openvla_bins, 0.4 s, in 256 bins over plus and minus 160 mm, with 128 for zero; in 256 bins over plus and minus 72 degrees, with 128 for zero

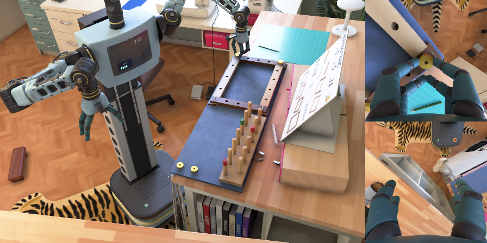R -274 13 1235, 8 72 69, 78 -47 40, 112, tips 19 -66 131, 19 66 131, -19 66 131, -19 -66 131. L 305 -361 1918, 8 72 68, -43 -59 68, 21, tips 19 19 130, 19 -19 131, -19 -5 126, -19 7 127. Base. Camera 2049, -9 -72 -69

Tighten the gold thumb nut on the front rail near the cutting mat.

128 128 128 128 128 128 255 128 128 128 128 128 128 128 128 128 128 128 128 125 137 119 135 193 190 14 128 130 129 128 125 130 128 125 130 128 131 130 128 128 128
